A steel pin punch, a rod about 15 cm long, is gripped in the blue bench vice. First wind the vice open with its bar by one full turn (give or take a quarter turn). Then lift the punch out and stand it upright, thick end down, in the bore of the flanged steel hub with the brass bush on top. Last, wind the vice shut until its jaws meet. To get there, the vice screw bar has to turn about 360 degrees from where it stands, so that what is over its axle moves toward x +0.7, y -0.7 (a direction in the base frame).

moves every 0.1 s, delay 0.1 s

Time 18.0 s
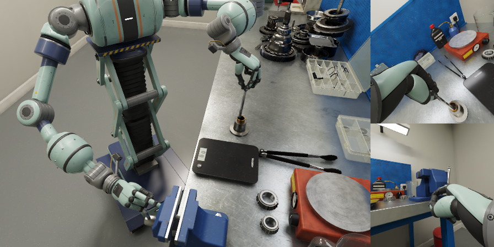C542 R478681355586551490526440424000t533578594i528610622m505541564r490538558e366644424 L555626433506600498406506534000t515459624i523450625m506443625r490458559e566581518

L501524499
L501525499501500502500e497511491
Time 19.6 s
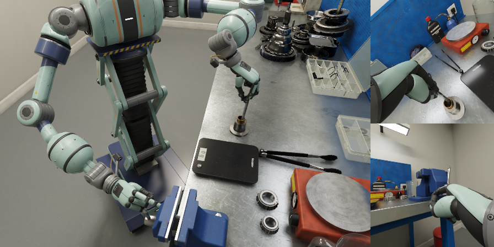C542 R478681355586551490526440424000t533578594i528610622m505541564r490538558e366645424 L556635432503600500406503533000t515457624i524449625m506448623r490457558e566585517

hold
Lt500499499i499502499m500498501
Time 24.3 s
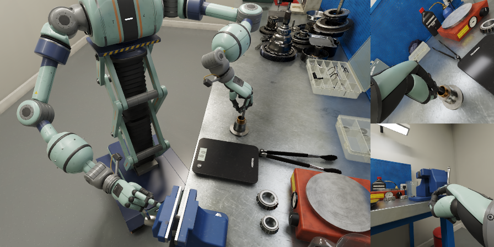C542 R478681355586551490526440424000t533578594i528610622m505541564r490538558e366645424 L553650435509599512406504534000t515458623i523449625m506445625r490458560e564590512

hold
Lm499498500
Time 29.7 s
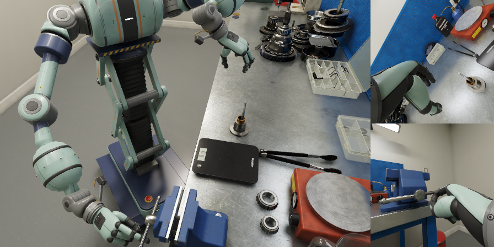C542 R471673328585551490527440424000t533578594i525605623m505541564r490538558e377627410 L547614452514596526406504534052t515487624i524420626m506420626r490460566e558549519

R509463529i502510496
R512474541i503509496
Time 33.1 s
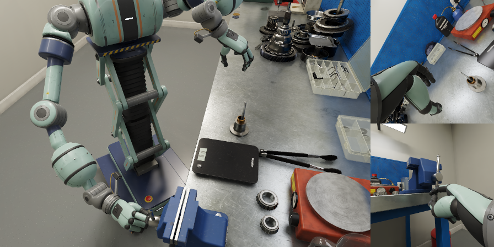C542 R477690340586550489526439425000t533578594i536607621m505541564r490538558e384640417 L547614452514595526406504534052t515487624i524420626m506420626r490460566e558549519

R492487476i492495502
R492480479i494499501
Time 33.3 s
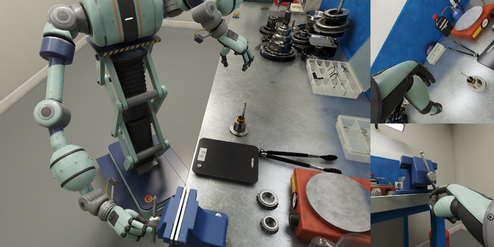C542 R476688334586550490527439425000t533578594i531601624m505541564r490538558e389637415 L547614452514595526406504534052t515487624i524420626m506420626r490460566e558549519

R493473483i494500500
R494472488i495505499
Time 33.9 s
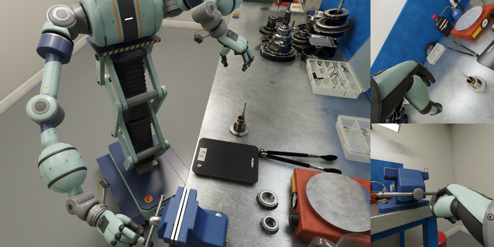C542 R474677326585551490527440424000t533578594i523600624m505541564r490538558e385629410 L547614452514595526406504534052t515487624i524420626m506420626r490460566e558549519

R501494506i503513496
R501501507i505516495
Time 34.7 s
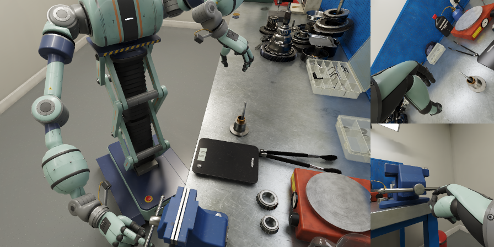C542 R475681327586551490526440424000t533578594i529617619m505541564r490538558e389631411 L547614452514595526406504534052t515487624i524420626m506420626r490460566e558549519

Ri502499500
Ri502499500
L499499502
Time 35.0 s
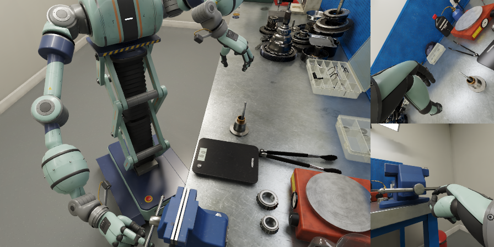C542 R475681327586551490526440424000t533578594i530614619m505541564r490538558e389631411 L547614452514595526406504534052t515487624i524420626m506420626r490460566e558549519

Ri502499500
Ri501498500
Ri501498501
L499499502
R497497507
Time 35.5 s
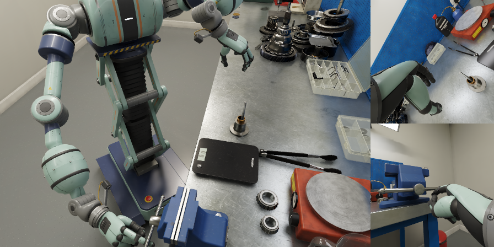C542 R475681327586551490526440424000t533578594i531612620m505541564r490538558e389631411 L547614452514595526406504534052t515487624i524420626m506420626r490460566e558549519

R491499508i499498501
R483500510i498498501
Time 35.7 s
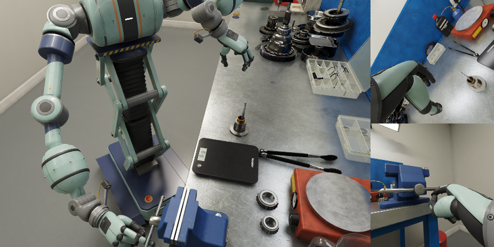C542 R474680327586551490526440424000t533578594i531612620m505541564r490538558e388631411 L547614452514595526406504534052t515487624i524420626m506420626r490460566e558549519

R473501512
R466501513
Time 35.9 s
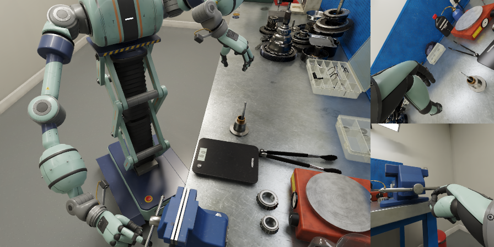C542 R471681328585551490526440424000t533578594i530610621m505541564r490538558e381631411 L547614452514595526406504534052t515487624i524420626m506420626r490460566e558549519

R462501513
R464500512
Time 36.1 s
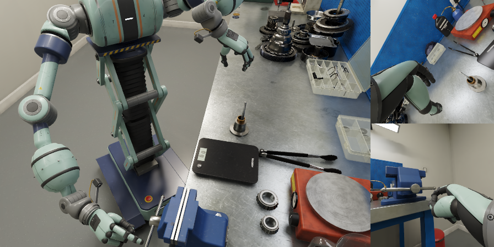C542 R463682330585551489526440424000t533578594i529610621m505541564r490538558e373631412 L547614452514595526406504534052t515487624i524420626m506420626r490460566e558549519

R473499510
R483498507
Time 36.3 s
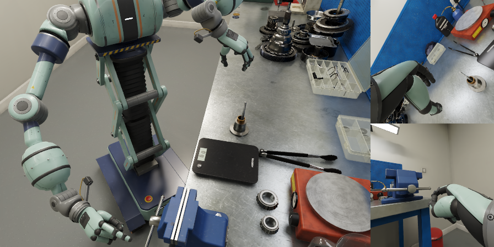C542 R455682332585551489526440424000t533578594i529610621m505541564r490538558e367630413 L547614452514595526406504534052t515487624i524420626m506420626r490460566e558549519

R493498505500500500500
hold
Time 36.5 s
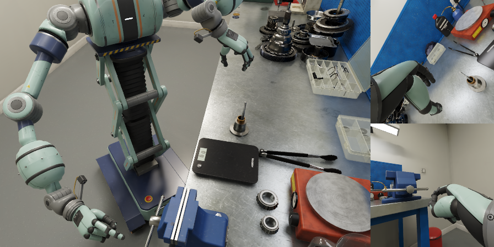C542 R453682333585551489526440424000t533578594i529610621m505541564r490538558e365630413 L547614452514595526406504534052t515487624i524420626m506420626r490460566e558549519

R499499503
hold
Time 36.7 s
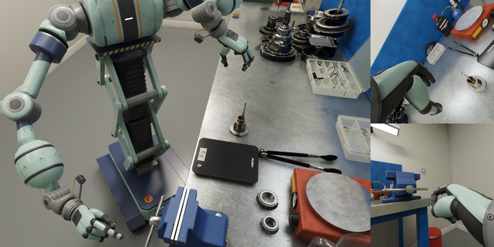C542 R453682333585551489526440424000t533578594i529610621m505541564r490538558e365630413 L547614452514595526406504534052t515487624i524420626m506420626r490460566e558549519

hold
hold
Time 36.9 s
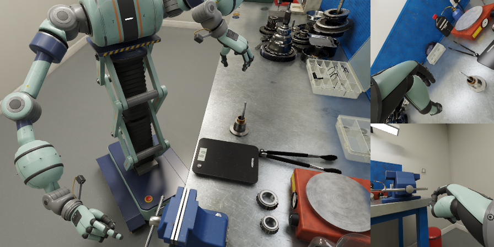C542 R453682333585551489526440424000t533578594i529610621m505541564r490538558e365630413 L547614452514595526406504534052t515487624i524420626m506420626r490460566e558549519

hold
hold
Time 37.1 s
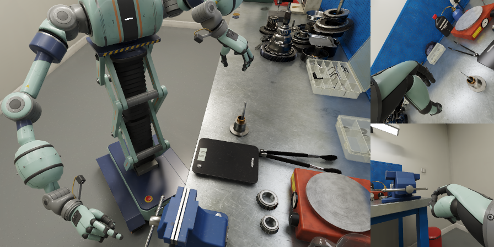C542 R453682333585551489526440424000t533578594i529610621m505541564r490538558e365630413 L547614452514595526406504534052t515487624i524420626m506420626r490460566e558549519

hold
hold
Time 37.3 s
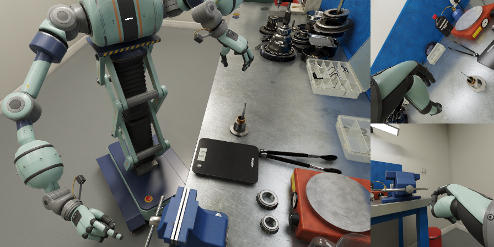C542 R453682333585551490526440424000t533578594i529610621m505541564r490538558e365630413 L547614452514595526406504534052t515487624i524420626m506420626r490460566e558549519

hold
hold
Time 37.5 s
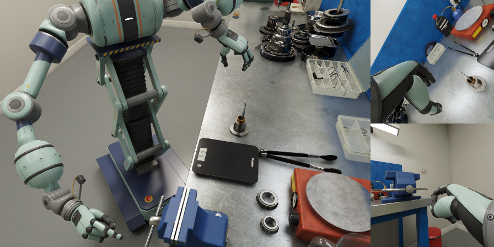C542 R453682333585551490526440424000t533578594i529610621m505541564r490538558e365630413 L547614452514595526406504534052t515487624i524420626m506420626r490460566e558549519

done
